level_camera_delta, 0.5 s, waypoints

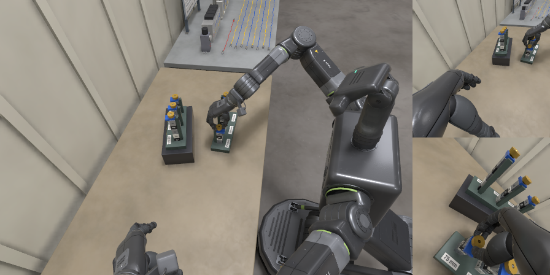R -6 741 663, 0 100 0, -100 0 7, 18, tips 15 30 125, 24 61 126, 6 63 125, -10 43 56, -22 41 51. L -135 536 137, 34 90 25, 60 0 -80, 96, tips 15 12 123, 21 -106 124, 4 -106 125, -13 -107 122, -28 -104 102. Base. Camera 871, -6 77 63, 100 8 0

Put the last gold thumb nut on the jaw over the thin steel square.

R499505500500506500485t503516495i498489496m500494498r500500500l500500500 L500500500 B500500500
